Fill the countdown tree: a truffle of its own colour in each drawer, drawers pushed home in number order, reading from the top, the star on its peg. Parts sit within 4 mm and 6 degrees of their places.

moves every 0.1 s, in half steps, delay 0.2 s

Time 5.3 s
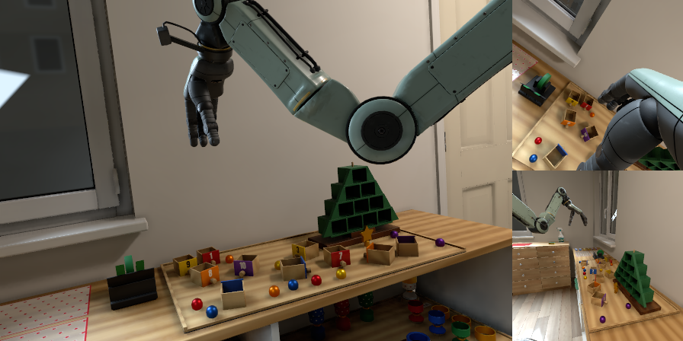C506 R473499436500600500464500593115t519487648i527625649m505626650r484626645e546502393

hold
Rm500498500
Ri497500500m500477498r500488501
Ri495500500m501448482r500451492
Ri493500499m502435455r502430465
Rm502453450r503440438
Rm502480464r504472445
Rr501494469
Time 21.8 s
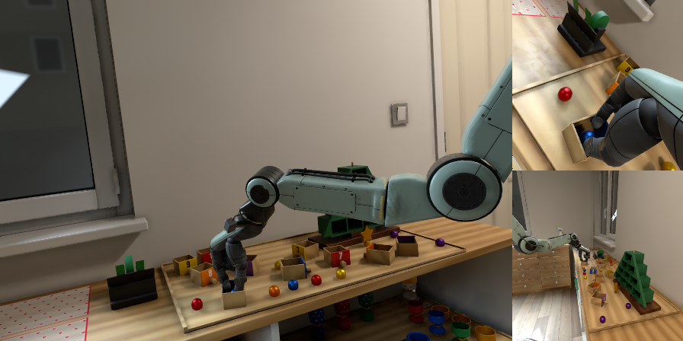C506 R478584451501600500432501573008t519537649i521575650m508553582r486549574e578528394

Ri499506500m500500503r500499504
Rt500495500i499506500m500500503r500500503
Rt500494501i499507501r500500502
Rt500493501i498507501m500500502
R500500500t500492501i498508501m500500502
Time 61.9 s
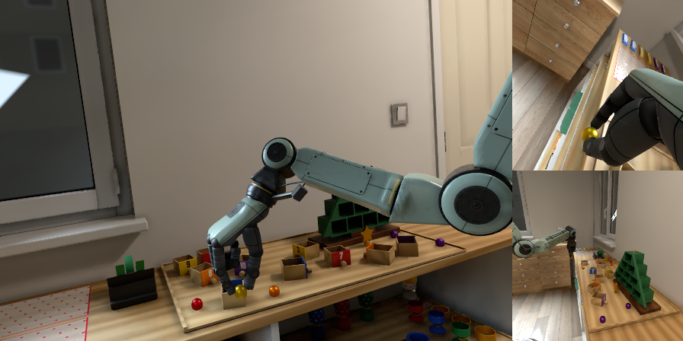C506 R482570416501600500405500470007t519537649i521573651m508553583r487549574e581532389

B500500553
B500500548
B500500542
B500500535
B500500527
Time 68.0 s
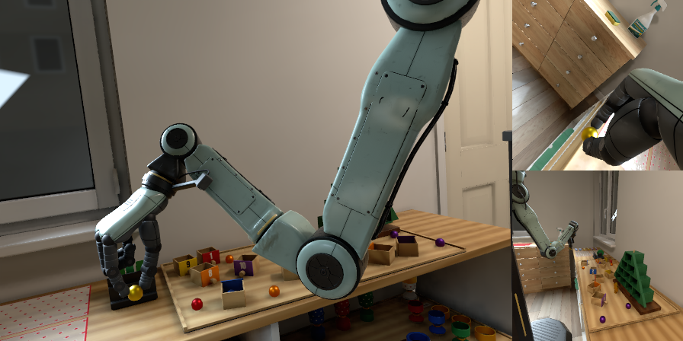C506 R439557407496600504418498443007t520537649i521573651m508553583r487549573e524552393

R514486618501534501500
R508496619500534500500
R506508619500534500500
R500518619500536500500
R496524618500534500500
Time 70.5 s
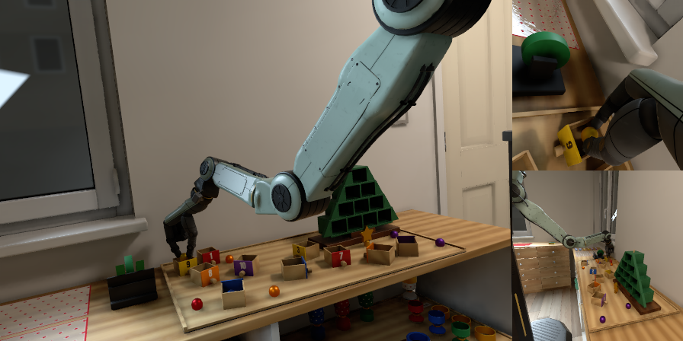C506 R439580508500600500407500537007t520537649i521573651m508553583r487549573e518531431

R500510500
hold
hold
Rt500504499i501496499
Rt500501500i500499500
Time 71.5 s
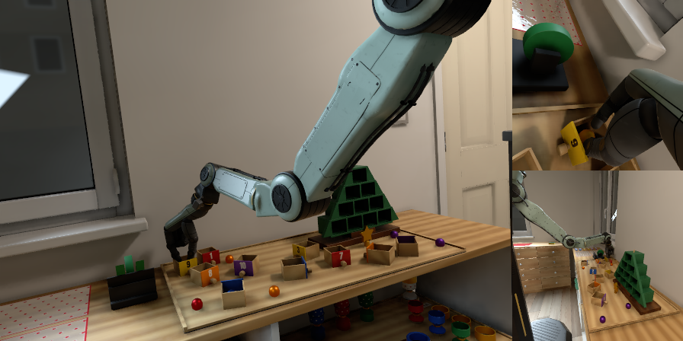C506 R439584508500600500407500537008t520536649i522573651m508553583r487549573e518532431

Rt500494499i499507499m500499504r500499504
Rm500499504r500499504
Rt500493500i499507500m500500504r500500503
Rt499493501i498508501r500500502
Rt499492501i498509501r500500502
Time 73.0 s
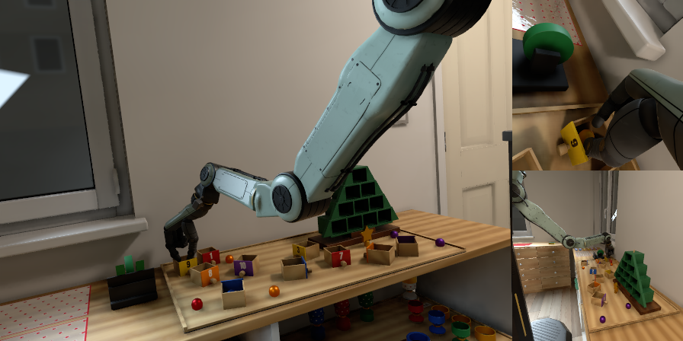C506 R439584508500600500407500537007t519538648i521575650m508552589r487548580e518532431

Rt501500500i500501500m499500500r500500499
Ri500502500m500500501r500500501
Rt500502500i500499500m500500499r500500499
Ri500498500m500500496r500501497
Rr500500496
Rt500502500i500499500m500500496r500500497
Rt500498501i500501501m500500504r500500503
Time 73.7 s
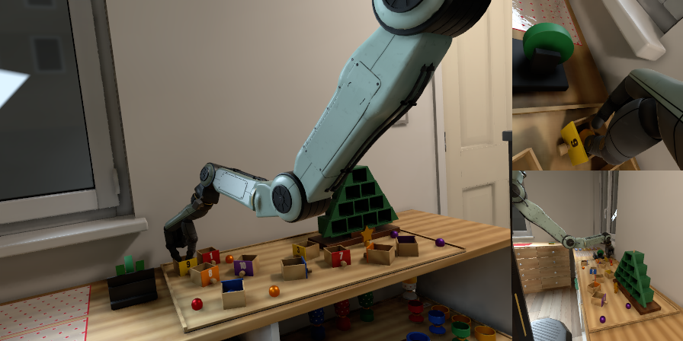C506 R439584508500600500407500537003t520541648i521573649m508553587r487549577e518532431

R500490500t500501500i500501500m500500504
R500476500t500498500i500500501r500500504
R503466494500502500500m500500501
R505462486500504497500
R508468461498506496500
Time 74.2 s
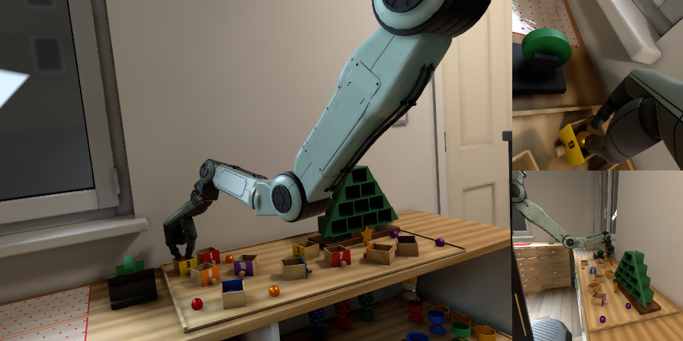C506 R439580508500600500407500537003t519541648i521573650m508553589r487549580e518532431

R514478434500510494500
R520488416501516493500
R524490408501520493500
R527496402500526494500
R531504398501538496500
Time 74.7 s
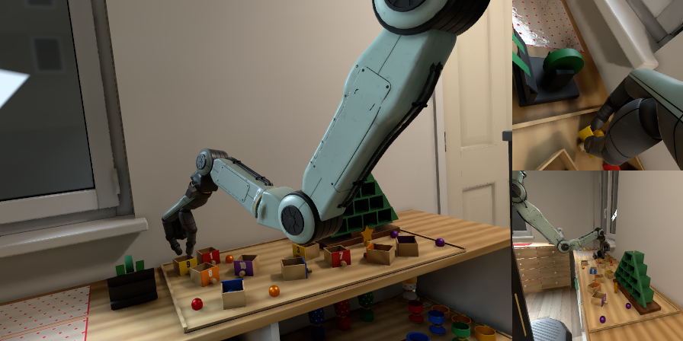C506 R443573493504600501412503547004t519540648i521573651m508552589r487548580e521540421

R535512394501546499500
R536516389502542504500
R534518391500532506500
R531518404499522507500
R525518422499514504500
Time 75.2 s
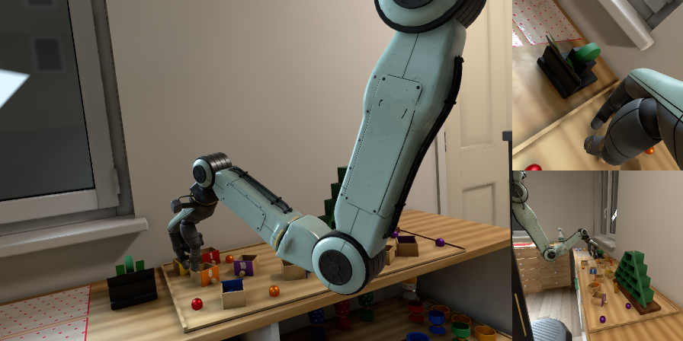C506 R452575464503600501434501575004t519540648i521573651m508552589r487548580e532554397

R514518446499506501500
R507514469497502500500
R502508486
hold
hold
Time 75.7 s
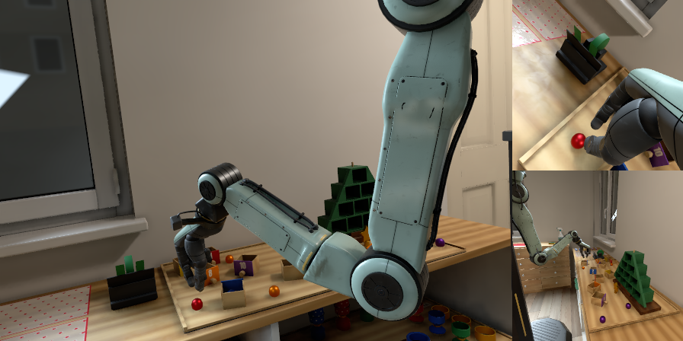C506 R457579448500600501441500581004t519540648i521572651m508552589r487548580e543559383

R500512500
R500524500t500496500i499504499
R500530500t500493500i499507499
R501530501t500493500i499507499
R501526501i499505500
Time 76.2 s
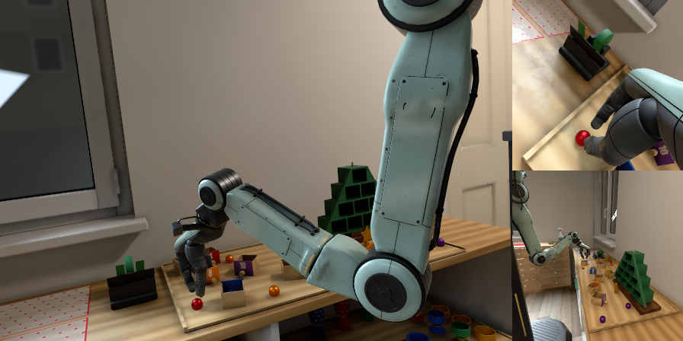C506 R457583448500600500441500581006t519538648i521574650m508552589r487548580e544559383

R500520500
R500510500
hold
R500500500
hold
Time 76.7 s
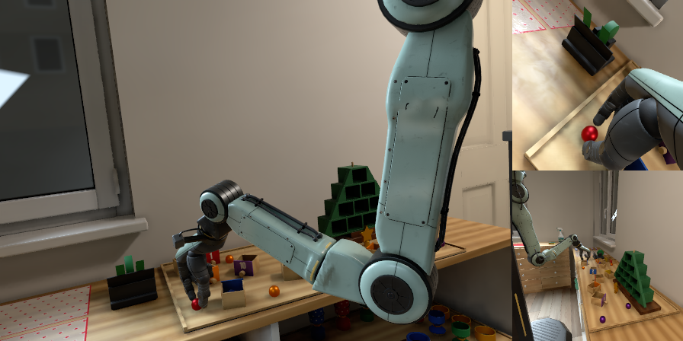C506 R457588448500600500441500581015t519532648i520580650m508552589r487548580e546559381

Rt500501500i500500501
Rt500505500i500496500
R499500499
Ri501494500
Rt500503500i500495500
Rt500503500i500495500
Rt500501500i500498499
Rt501503499i501496499m500500498r500500497
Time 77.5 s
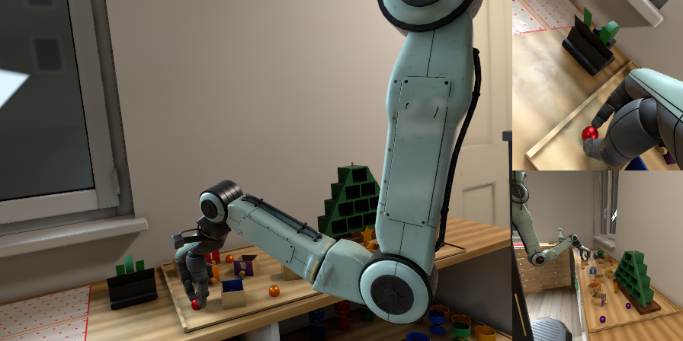C506 R457588448500600500441500581008t519537649i521575651m508552589r487548580e546559381

Rm500500496r500500496
Rt501505499i501495499
Rt500505499m500500496r500500497
Rm500500497r500501497
Rt500504499
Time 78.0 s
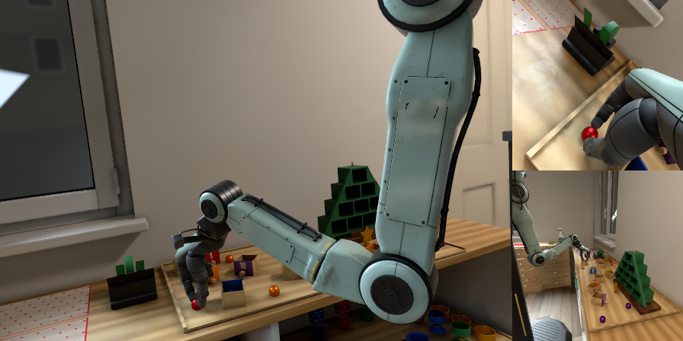C506 R457588448500600500441500581007t520537648i521573650m508553586r487549576e546559381

hold
R500498500
R500490500
R500480500
R499470510499502501500
R497464521497506500500
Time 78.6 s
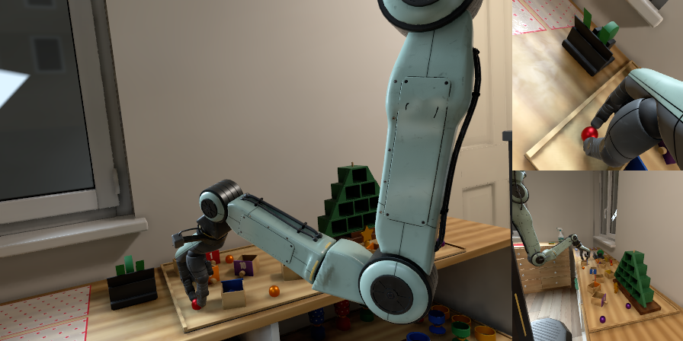C506 R457587448500600500441500581007t519537648i521573650m508553583r487550573e546559382

R494464548496514499500
R491466573494524497500
R490464594494534497500
R492462607494542497500
R498466612497548497500
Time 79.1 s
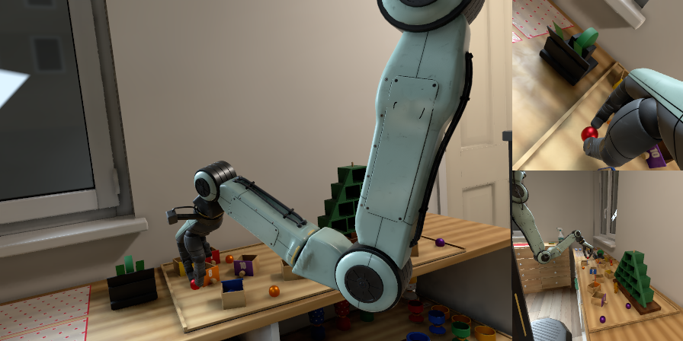C506 R456578458500600497450503587007t519537648i521573650m508553583r487549573e537557389

R501474612500552497500
R504486614503552497500
R504496614506548497500
R504506612506540497500
R502514607507534498500
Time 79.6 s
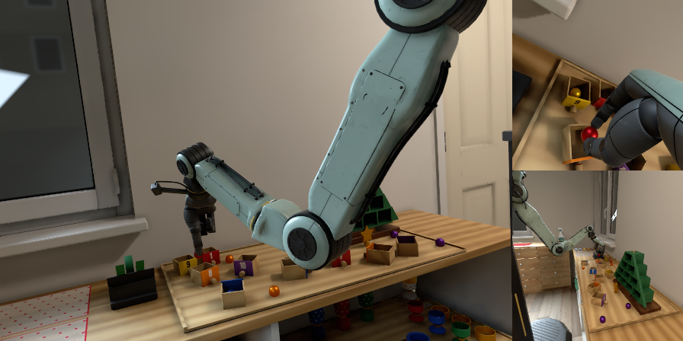C506 R455570488500600493493507600007t519537648i521573650m508553583r487549573e520545409

R500518595508528500500
R498520579508520500500
R497520557507512501500
R497516536506506503500
R499510516
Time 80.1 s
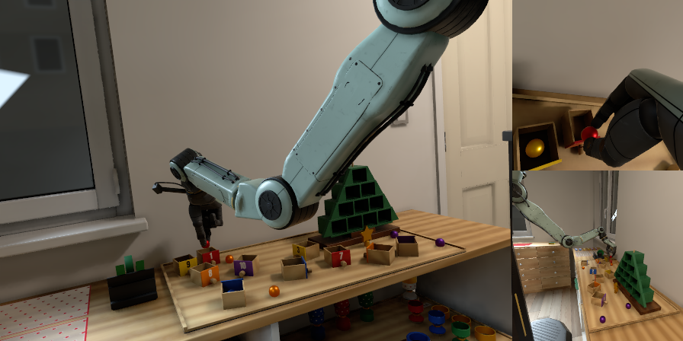C506 R456574516500600497524503597007t519537648i521573650m508553583r487549573e510531425

R500504503503500500500
hold
hold
R499512499
R497522500
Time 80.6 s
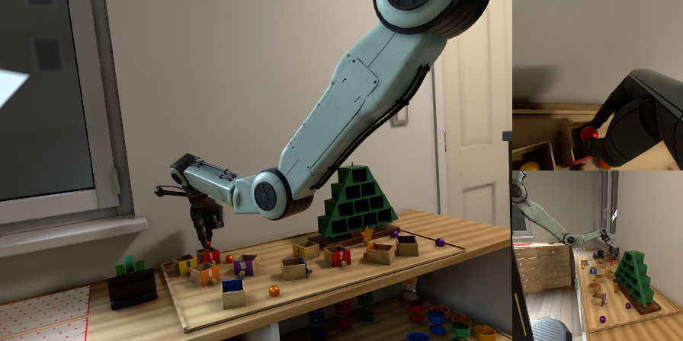C506 R456576521500600500527500596007t519537648i521573650m508553583r487549573e509529428

R499526499
R500524500
R500524500
R500516500
R500508500
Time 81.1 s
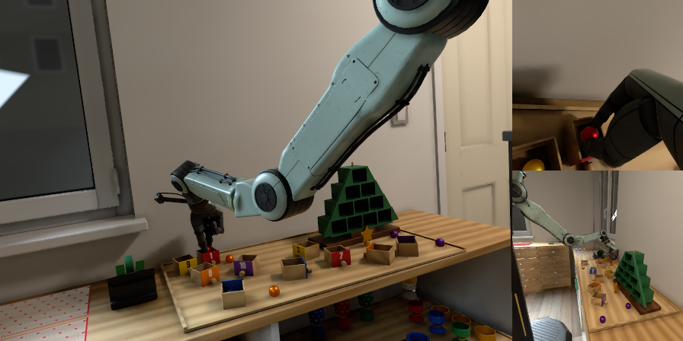C506 R455582521500600500527500596007t519537648i521573650m508553583r487550573e509529427

Rt501504499i500497499m500500499
hold
hold
hold
hold
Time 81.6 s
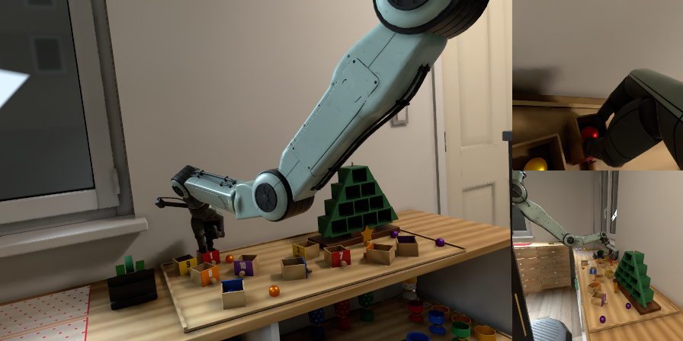C506 R455584521500600500527500596007t520537648i521573650m508553583r487549573e509529427

Rt500501500i500499500
Rt500499500i500501500
hold
Rt500499500i500501500
Rt500497500i499504500m500500502r500500501
Rt500495500i499506500r500500502
hold
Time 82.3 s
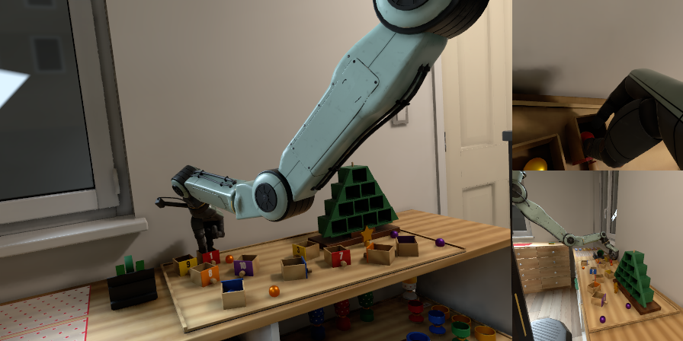C506 R455584521500600500527500596008t520536648i521574650m508553582r487549573e509529427

Rt500495500i499506500
Rt500499501i500501501m500500505r500499505
Rt500502501i500498501
hold
Rt499500500i500499500
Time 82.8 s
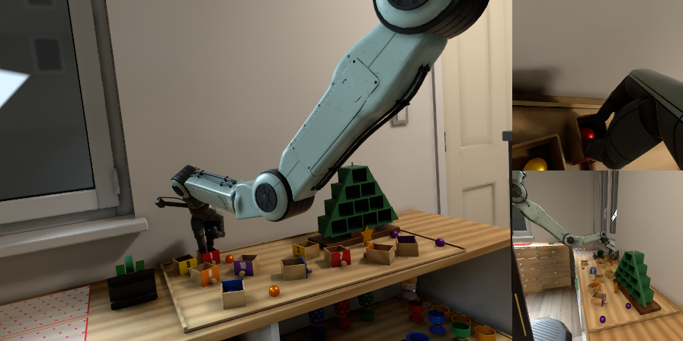C506 R455584521500600500527500596009t520536648i521576650m508552587r487549578e509529427

Rt500504499i501495499m500500499r500500498
Rt500501500i500499500m500500501r500499500
Rt500501500i500498500m499500500r500500499
Rt500502499i500498499m500500498r500500498
R500496500t500500501i500501500m500500501r500500501
R500486500t500501500m500500501
R501474499t500500501r500500502
R506464497
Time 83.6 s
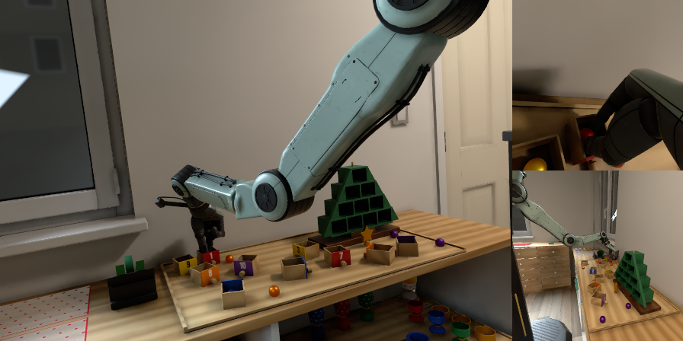C506 R455583521500600500527500596004t520539648i521572650m508553589r487548579e509529427

R514458497496498502500
R536466493492492503500
R557480487489488503500
R564504480496486502500
R557518482504486498500
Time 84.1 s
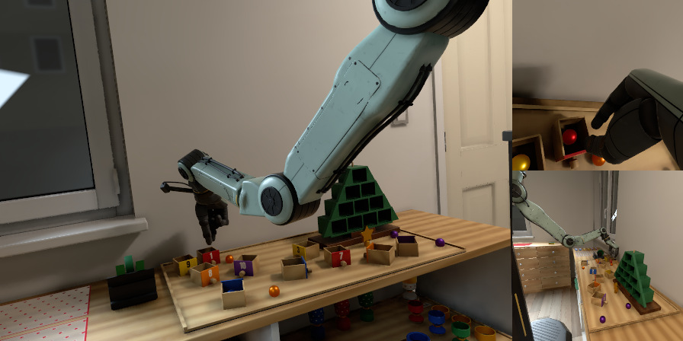C506 R461574520498600496523504597004t520540649i521573650m508553590r487548580e512531427

R538528485508492497500
R520526493508498497500
R507516498
R503506500501500499500
R500500500
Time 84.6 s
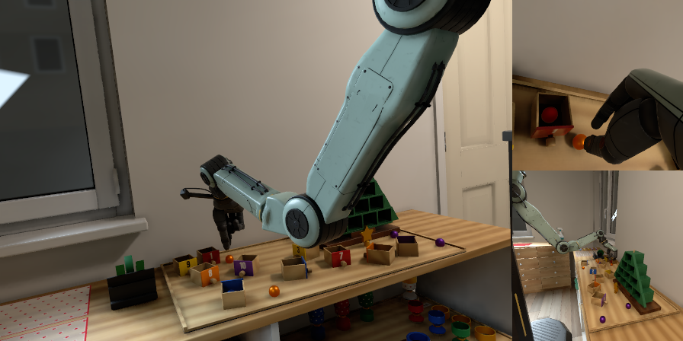C506 R472579517499600500515500599004t520540649i521573650m508553590r487548580e523542420

hold
R500500500t500498500i500501500
R500510500t500495500i499505500
R500522500t500493500i499507500
R499530499
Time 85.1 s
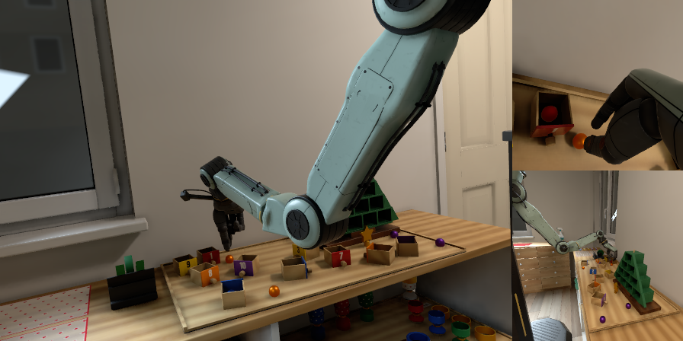C506 R472579517500600501515499599005t520539649i521573650m508553590r487548580e523542419

R499530499
R500526500
R501520499
R501510499t500499500
hold
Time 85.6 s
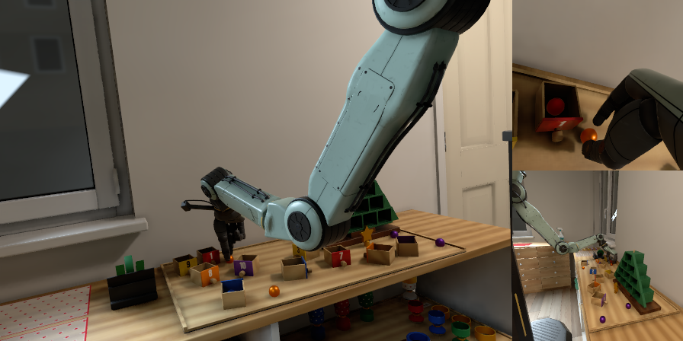C506 R472587517500600500515500599014t520533649i520580650m508553590r487548580e523543418

hold
Rt500505500i500497500
Rt500506500i500495500
R500500500t500506500
Rt500505500i501495500
Rt500501500i500499500
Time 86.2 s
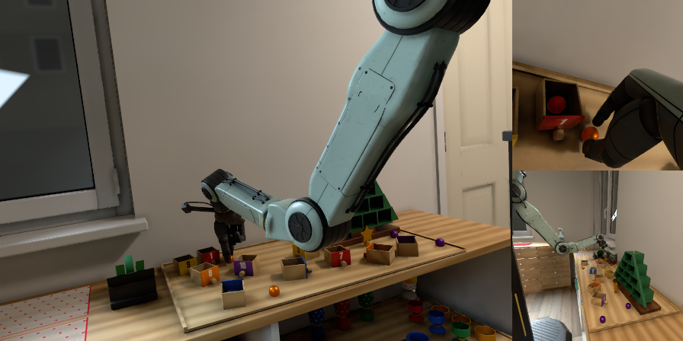C506 R472588516500600501515500599010t520536649i521577650m508553590r487548580e524543418

Rt500504499i500496499m500500498r500500498
R500496500m500500496r500500497
R500486500t500505499i501495499r500500496
R498472496499504499500m500500496r500500497
R498458490497510497500m500500496r500501497
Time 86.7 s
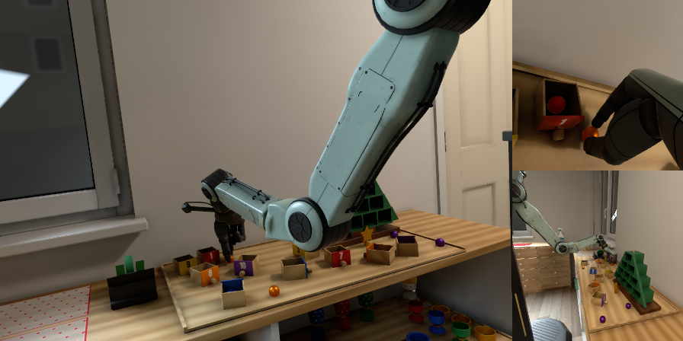C506 R472587516500600500515500599006t519538649i521575650m508553588r487548578e524543418

R493452472497512494500
R483452450495510493500
R468460428497502494500
R455476410499488499500
R450492409500480503500
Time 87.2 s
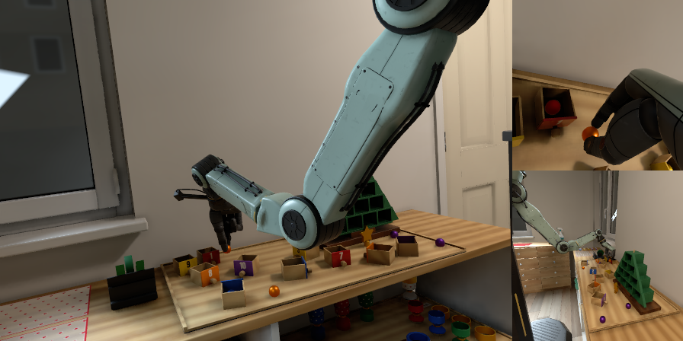C506 R470577510503600498523501597006t519538649i521574650m508553583r487549574e520542418

R454504420502480504500
R463512439502482504500
R476516462500486503500
R486512479499490501500t501505499r500500499
R495506490499496501500
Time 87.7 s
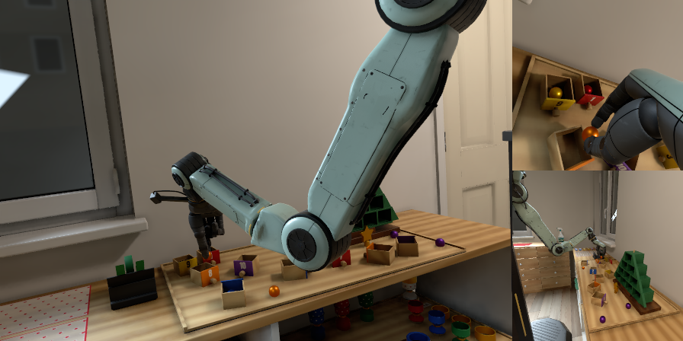C506 R458575489501600500508500600006t519538649i521574650m508553583r487549574e521547405

hold
hold
hold
R500510500
R500520500
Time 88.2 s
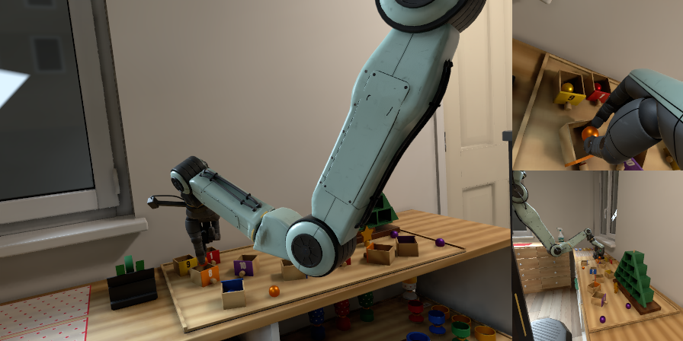C506 R457576486500600500504500600006t519539649i521574650m508553583r487549573e522548404

R500526500
R500526500
R500524500
R500518500
Rt502505499
